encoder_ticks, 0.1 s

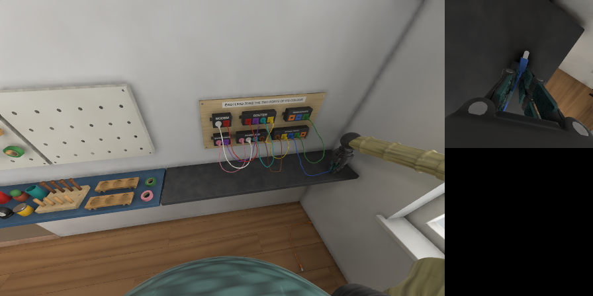R joints 111 80 48 86 -94 -67 83, 651 -775 741, 4 -15 -99, -97 -25 0, 12. Torso joints 574. Base. Camera 134 -19 1433, 76 -9 -65, -13 -99 -1
3314,2955,2590,3025,978,1281,2989,12,574,0,0,2048

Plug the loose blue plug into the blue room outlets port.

3324,2960,2592,3029,980,1271,2985,0,574,0,0,2048
